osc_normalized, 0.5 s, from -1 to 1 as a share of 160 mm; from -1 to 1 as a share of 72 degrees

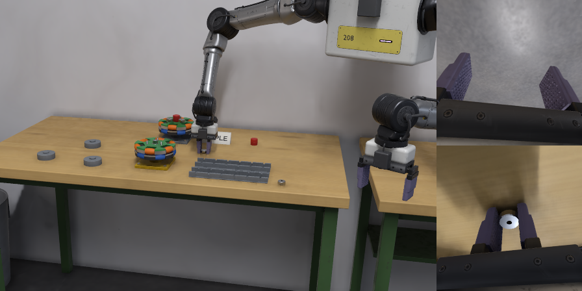R 207 -566 16, 0 0 -100, -51 86 0, 24. L 563 289 210, 0 0 -100, 0 100 0, 94. Base. Camera 1630 685 645, -73 -61 -31, -64 76 2

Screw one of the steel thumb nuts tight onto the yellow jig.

[0.019, -0.012, 0.084, 0.000, 0.000, 0.000, 0.78, 0.000, 0.000, 0.000, 0.000, 0.000, 0.000, -1.00, 0.000, 0.000, 0.000]
